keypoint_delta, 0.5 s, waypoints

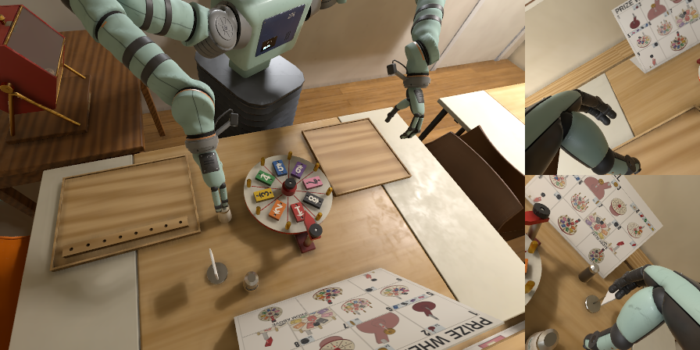R -69 505 282, 0 100 -1, 29 -1 -96, 60, tips 13 3 104, 18 76 105, 4 76 105. L 434 513 528, -27 96 -13, -40 1 92, 57, tips 13 -4 104, 18 -74 105, 4 -74 105. Base. Camera 706, 5 83 55, 100 -7 0

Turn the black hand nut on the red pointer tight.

R479498503498498507501500498t500499500i500500500m500499500 L500501499499499505502499497t500500500i500500500m500500500 B500500500
